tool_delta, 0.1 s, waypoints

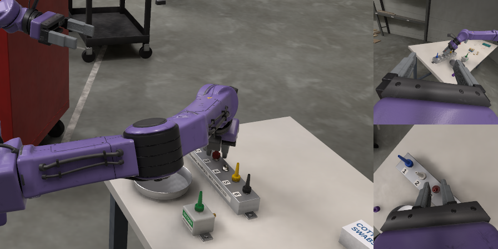R 136 758 1312, 12 85 51, 98 -1 -21, 28. L -229 577 1538, 95 10 -29, -29 0 -96, 94. Camera 819, 4 47 88, 100 -8 0

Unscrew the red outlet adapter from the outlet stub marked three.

R501500500471501548500 L500500501
